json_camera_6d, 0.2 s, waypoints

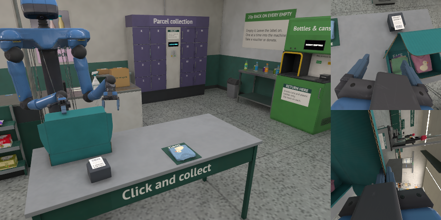R -654 22 1410, 41 56 -72, 11 -81 -57, 8. L -392 -9 1566, 8 96 -26, -99 5 -11, 92. Base. Camera 830, -1 -94 -34
{"right": {"position": [-0.654, 0.022, 1.410], "rotation": [0.903, -0.154, 0.401, 0.114, -0.815, -0.569], "gripper": 0.008}, "left": {"position": [-0.392, -0.009, 1.566], "rotation": [0.094, -0.263, -0.960, -0.993, 0.049, -0.111], "gripper": 0.092}, "base": [0.000, 0.000, 0.000]}

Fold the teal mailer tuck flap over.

{"right": {"position": [-0.655, 0.031, 1.414], "rotation": [0.903, -0.150, 0.402, 0.047, -0.896, -0.441], "gripper": 0.008}, "left": {"position": [-0.391, -0.009, 1.565], "rotation": [0.094, -0.262, -0.961, -0.993, 0.050, -0.111], "gripper": 0.092}, "base": [0.000, 0.000, 0.000]}
